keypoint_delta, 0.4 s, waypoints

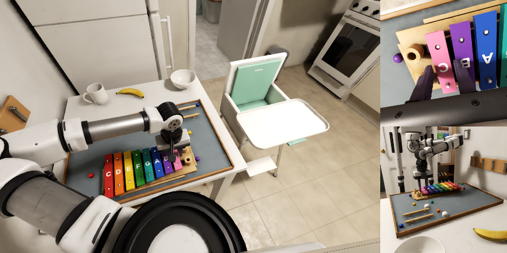R -60 573 311, 0 100 0, -95 0 -30, 35. Base. Camera 646, 0 79 62, 100 0 0

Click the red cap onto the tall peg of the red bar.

R480480495500500500500500500 B499500500
